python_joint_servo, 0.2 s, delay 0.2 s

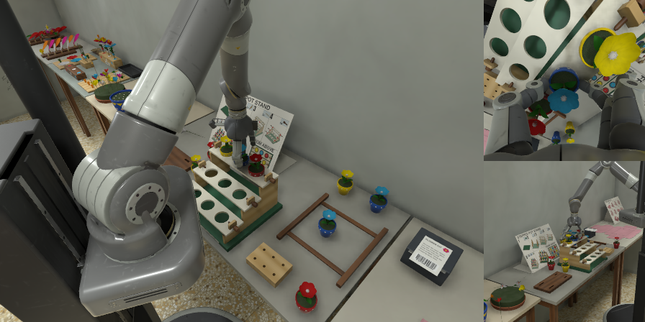R joints -38 46 24 106 -41 40 5, 350 441 197, 0 0 -100, 41 91 0, 54, tips 0 -40 176, 30 105 172, 0 37 178, -30 95 176. Torso joints 927. Base. Camera 185 -384 856, 15 76 -63, 97 -25 -6
arm.servo_j([-0.656, 0.795, 0.417, 1.856, -0.722, 0.700, 0.086])
arm.gripper.move(0.054)
arm.move_thumb(0.000, -0.040, 0.176)
arm.move_index(0.030, 0.105, 0.172)
arm.move_middle(0.000, 0.037, 0.178)
arm.move_ring(-0.030, 0.095, 0.176)
torso.move(0.927)
base.move(0.000, 0.000, 0.000)

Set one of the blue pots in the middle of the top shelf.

arm.gripper.move(0.063)
arm.move_thumb(0.000, -0.044, 0.176)
arm.move_index(0.030, 0.107, 0.171)
arm.move_middle(0.000, 0.042, 0.178)
arm.move_ring(-0.030, 0.097, 0.175)
base.move(0.000, 0.000, 0.001)
